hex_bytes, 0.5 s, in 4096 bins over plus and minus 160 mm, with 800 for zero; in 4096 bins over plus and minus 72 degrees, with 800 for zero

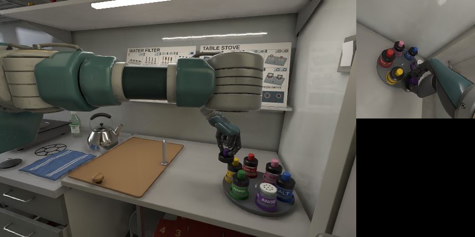R 181 284 586, 0 100 0, 86 0 -50, 16, tips 16 30 124, 24 61 125, 6 61 125, -10 42 56, -22 42 51. Base. Camera 1303, 0 27 96, 100 0 0

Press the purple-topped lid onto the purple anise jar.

6B2D657DF7F9801A0DFE9800800800800800800800800800800800800800800800800800800
